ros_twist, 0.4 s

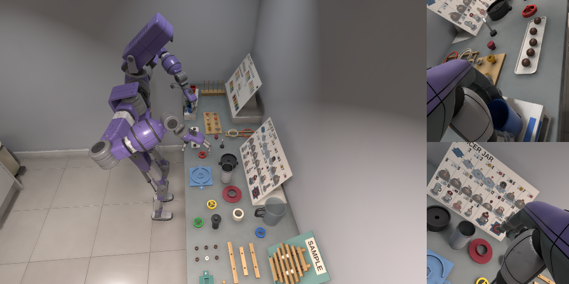R 292 -390 1193, 0 0 -100, 100 0 0, 96, tips 15 -12 123, 21 106 124, 4 106 125, -13 107 122. L 278 235 944, 0 1 -100, -65 76 1, 35, tips 15 -19 124, 24 -69 125, 7 -69 126, -10 -43 55. Base. Camera 267 -1187 2070, 9 69 -72, 100 -9 4

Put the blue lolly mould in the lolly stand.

right_twist: {linear: {x: 0.000, y: 0.000, z: 0.000}, angular: {x: 0.00, y: 0.00, z: 0.00}}
right_gripper: {position: 0.096}
right_thumb: {thumb_x: 0.000, thumb_y: 0.000, thumb_z: 0.000}
right_index: {index_x: 0.000, index_y: 0.000, index_z: 0.000}
right_middle: {middle_x: 0.000, middle_y: 0.000, middle_z: 0.000}
right_ring: {ring_x: 0.000, ring_y: 0.000, ring_z: 0.000}
left_twist: {linear: {x: 0.001, y: 0.000, z: -0.005}, angular: {x: 0.00, y: 0.00, z: 0.00}}
left_gripper: {position: 0.021}
left_thumb: {thumb_x: -0.002, thumb_y: 0.029, thumb_z: 0.007}
left_index: {index_x: 0.001, index_y: -0.010, index_z: 0.004}
left_middle: {middle_x: 0.001, middle_y: -0.015, middle_z: 0.008}
left_ring: {ring_x: 0.000, ring_y: 0.000, ring_z: 0.000}
cmd_vel: {linear: {x: 0.000, y: 0.000}, angular: {z: 0.000}}
